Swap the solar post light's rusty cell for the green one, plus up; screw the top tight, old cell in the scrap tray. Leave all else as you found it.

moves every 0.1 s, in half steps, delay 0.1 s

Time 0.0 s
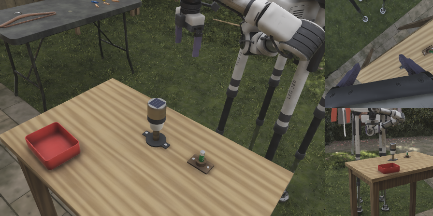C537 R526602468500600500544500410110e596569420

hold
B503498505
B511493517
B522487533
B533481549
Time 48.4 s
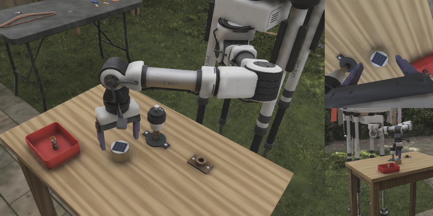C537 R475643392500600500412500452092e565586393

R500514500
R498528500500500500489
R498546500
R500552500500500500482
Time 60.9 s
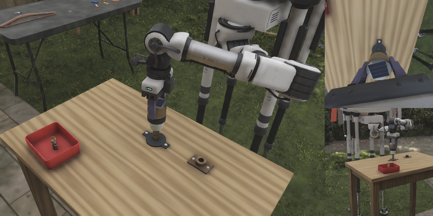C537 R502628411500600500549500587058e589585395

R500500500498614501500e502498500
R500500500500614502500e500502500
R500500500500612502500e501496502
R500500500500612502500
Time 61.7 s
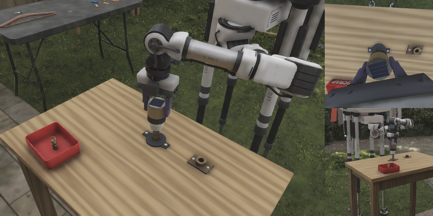C537 R502628411501600500581499442058e588585396

R500500500500612502500
R500500500500606502510
R500500500500570502500
hold
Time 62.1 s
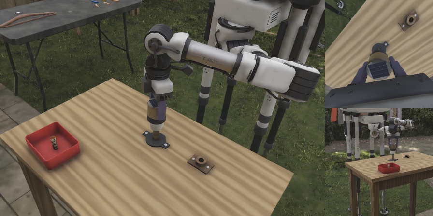C537 R502628411501600500528500404058e588587395

hold
R500500500500500500500
hold
R500500500500494500500
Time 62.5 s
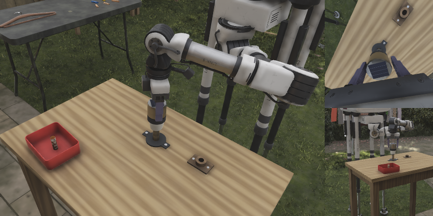C537 R502628411500600500515500401068e588589394

R500500500500456500500e507478506
R500500500500416500500
R500500500500392500500
R500500500502388500500
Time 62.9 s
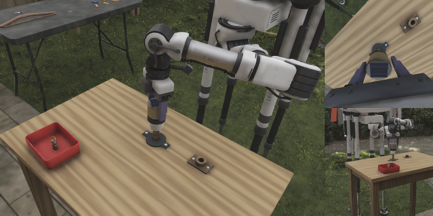C537 R502628411500600500551499414068e589585395

R500500500502388500500
R500498500500388500500
R500500500500388500500
R500500500500386500500e504484507
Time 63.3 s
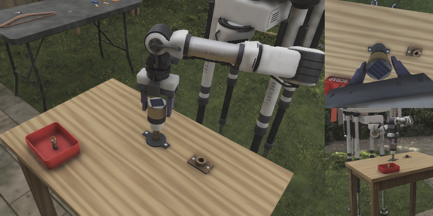C537 R502628411500600500599499485068e590575399

R500500500500386500500e503494503
R498500500500388500500e501508496
R500500500500388500500e502498500
R500500500501388502500e500508498
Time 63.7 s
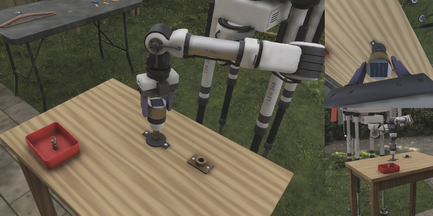C537 R502628411500600500586500552068e590574399

R500500500500388500500e502500500
R500500500500388500500e499506498
R500500500500388500500
R500500500502388500500e502502499
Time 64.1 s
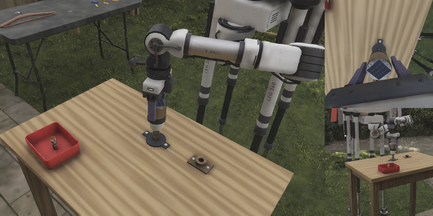C537 R502628411500600500515500599068e591574399

R500500500500388500500e502498500
R498500500500388500500e500514494
R500500500500386500500e501496502
R500500500502394500500e499510496
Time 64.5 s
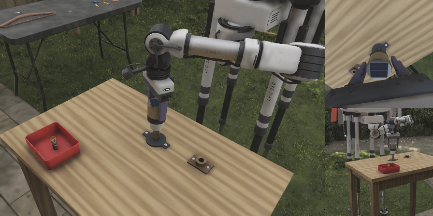C537 R502628411500600500440500580068e591575399

R500500500500430500500e499510496
R500500500
hold
R500498500500500500460
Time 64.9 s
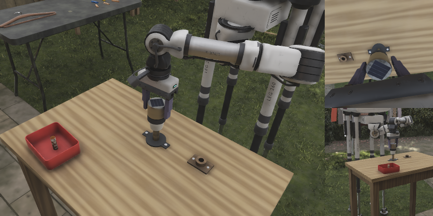C537 R502628411500600500418500558068e591576399

R500500500500500500460
R500500500500500500460
hold
hold
R500500500500500500460
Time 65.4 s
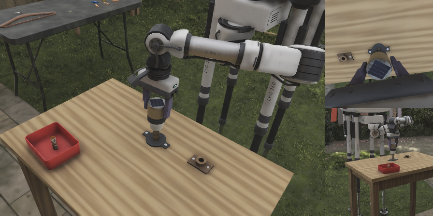C537 R502628411500600500418500558057e591576399

R500500500500508500490
R500500500500544500490
R500500500500586500490
R500500500500610500500
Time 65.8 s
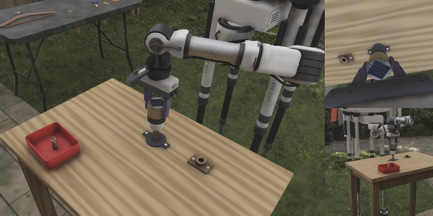C537 R502628411500600500431500573057e590579397

R500500500500614500500
R500500500500614500500e497514495
R500500500498614500500
R500500500498614500500e500498500
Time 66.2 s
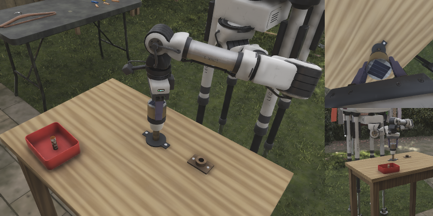C537 R502628411500600500504500600057e589584396

R500500500498614500500e502498500
R500500500498614501500e502500500
R500500500500614502500e506498501
R500500500500614502500
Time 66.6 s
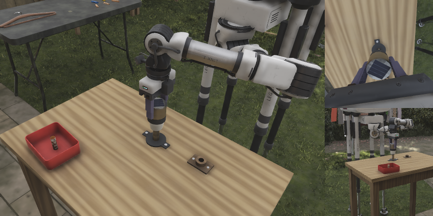C537 R502628411500600500574499567057e589584396

R500500500498614501500e500500500
R500500500498614501500e502500500
R500500500498614501500e502500500
R500500500500614502500e504500501
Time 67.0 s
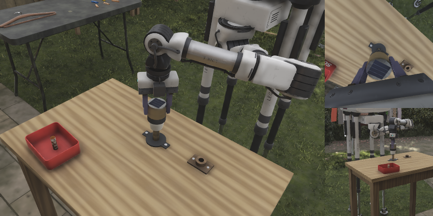C537 R502628411501600500600499494057e588585395

R500500500500612502500
R500500500500600502500e504500501
R500500500500586500500e505490503
R500500500500570500500
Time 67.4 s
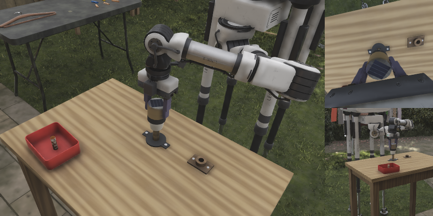C537 R502628411500600499570499429057e589584396

R500500500502558500500
R500500500502544500500
R500500500500530500500
R500500500500518500500
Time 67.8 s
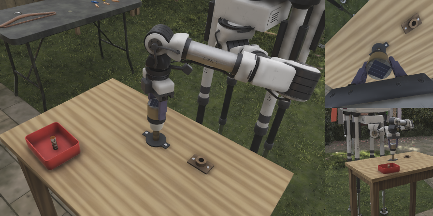C537 R502628411500600500543500410057e588586395

hold
hold
R500500500500504500527
hold
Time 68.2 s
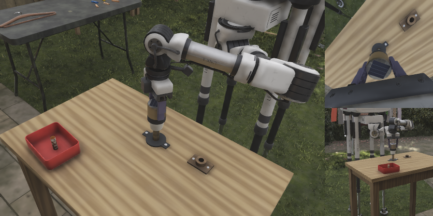C537 R502628411500600500537500407057e588587395

hold
hold
hold
hold
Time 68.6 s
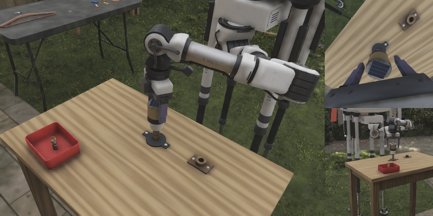C537 R502628411500600500536500407084e588587395

R500498500500500500506
R500486500
R502466500500500500516
R503436505
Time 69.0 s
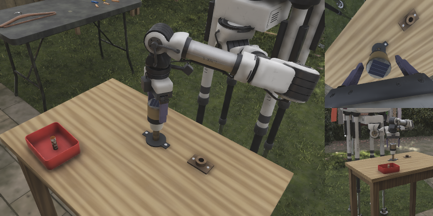C537 R502625411500600500536500407104e588586395

R508414508500500500506e498450514
R521412524
R536426538
R537450541
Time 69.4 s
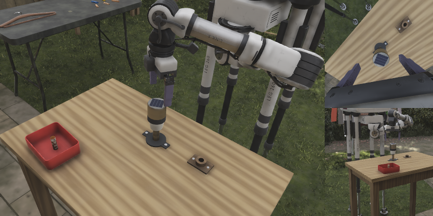C537 R506609415500600500536500407110e590577398

R527468530
R514486516
hold
hold
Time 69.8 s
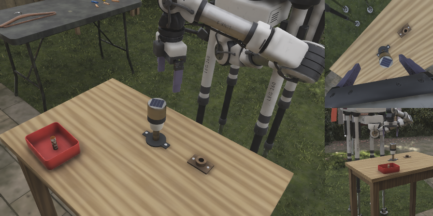C537 R510605419500600500536500407110e592575399

hold
hold
hold
hold
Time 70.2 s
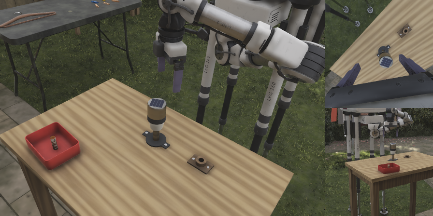C537 R510605419500600500536500407110e592575399

hold
hold
hold
hold
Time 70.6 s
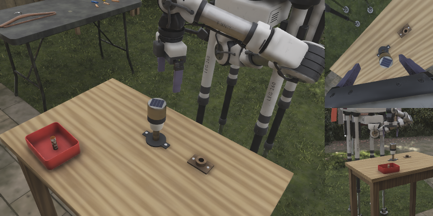C537 R510605419500600500536500407110e592575399

done
